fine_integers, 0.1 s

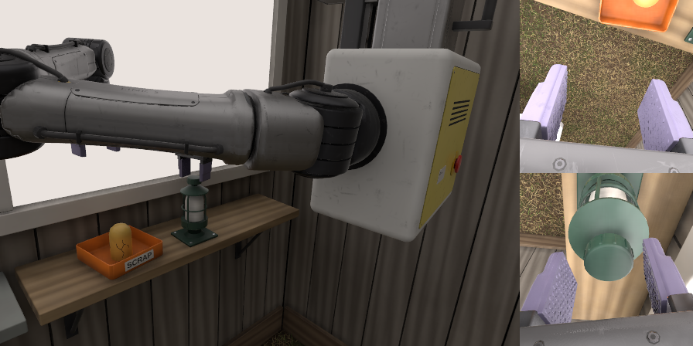R 500 58 192, 0 0 -100, 98 21 0, 58. L 499 320 302, 0 0 -100, 5 -100 0, 62. Base. Camera -176 628 464, 59 -75 -29, -77 -63 6
50042,5830,19162,-19757,-24349,-9,5781,49869,32036,30233,-31401,-825,-33,6167,0,0,0

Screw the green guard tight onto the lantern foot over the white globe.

47964,5160,22885,-19031,-24921,-16,9380,49879,32030,30232,-31399,-825,-33,6167,0,-1,1
